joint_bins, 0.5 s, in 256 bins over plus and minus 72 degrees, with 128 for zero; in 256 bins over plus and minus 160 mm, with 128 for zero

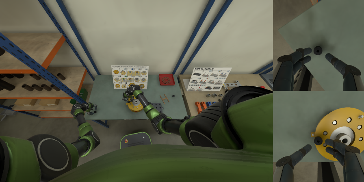R joints -20 10 78 38 -72 108, 502 0 940, 0 0 -100, -10 -100 0, 34, tips 0 -26 145, 12 25 146, -12 25 147. L joints 31 7 69 41 -70 91, 480 384 869, 0 0 -100, 71 -70 0, 35, tips 0 26 145, 12 -25 147, -12 -26 147. Torso joints 839. Base. Head -11 60. Camera 99 -11 1828, 49 -9 -87, -19 -98 0

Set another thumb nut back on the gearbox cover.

128 128 128 128 128 128 69 128 128 128 128 128 128 128 128 128 128 132 113 131 137 121 69 128 128 128 128 128 128 128 128 128 128 128 128 128 128 128
